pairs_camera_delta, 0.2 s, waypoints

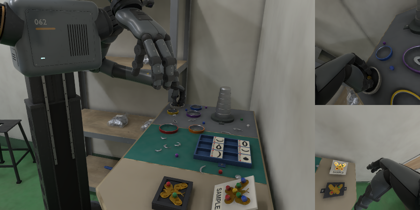R -12 -62 497, -1 94 33, 63 26 -73, 96, tips 17 -13 122, 29 106 123, 6 107 125, -18 107 121. L 112 -7 1302, 0 93 36, -73 24 -64, 14, tips 17 -31 123, 25 -62 125, 6 -61 124, -13 -40 66. Base. Camera 440, 1 -94 -33

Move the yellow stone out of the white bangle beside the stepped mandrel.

R: position x=+1 y=+0 z=+0 | L: position x=+0 y=+3 z=+0 rotation rx=+2.7 ry=-0.6 rz=+1.8 grip=-4 thumb thumb_x=+0 thumb_y=-2 thumb_z=+0 index index_x=+0 index_y=+5 index_z=-1 middle middle_x=+0 middle_y=+2 middle_z=+1 ring ring_x=+0 ring_y=+0 ring_z=+0 | base forward=+0 left=+0 turn_left=+0.0
